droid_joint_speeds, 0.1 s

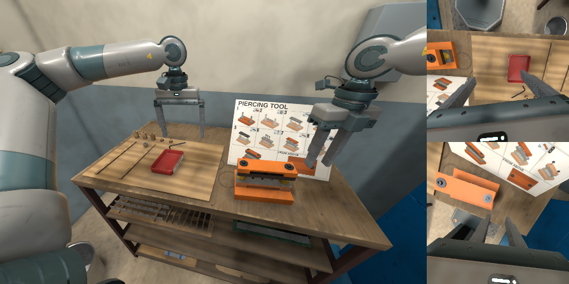R joints 136 28 -120 105 -52 78 37, 537 -132 188, -1 0 -100, 42 -91 0, 42. L joints 127 52 -105 108 -65 97 -105, 525 308 193, 0 0 -100, -34 94 0, 128. Torso joints 577. Base. Head 22 33. Camera 137 36 462, 77 30 -55, 37 -93 0

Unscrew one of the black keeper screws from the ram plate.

[0.19, -0.37, -0.39, -0.18, 0.36, -0.30, 1.81, 0.67, -0.01, 0.00, 0.00, 0.01, -0.01, -0.01, 0.00, 0.00, 0.004, 0.000, 0.000, 0.00, 0.00, 0.00]
